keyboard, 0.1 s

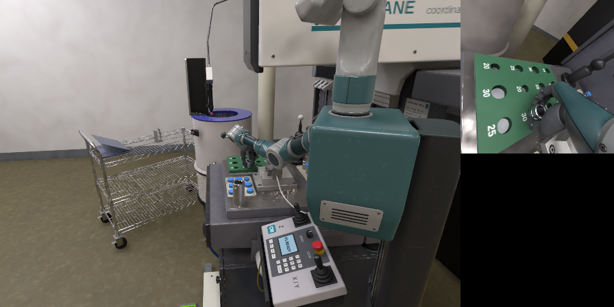R 80 566 1310, 2 100 -1, 66 -1 75, 27, tips 15 26 124, 24 67 125, 6 69 125, -10 43 56, -22 42 51. Base. Camera 610, -1 36 93, 100 3 0

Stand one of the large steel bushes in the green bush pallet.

> r1 z4 thumb 0 -1 0 ring 0 -1 2 little 0 -1 3
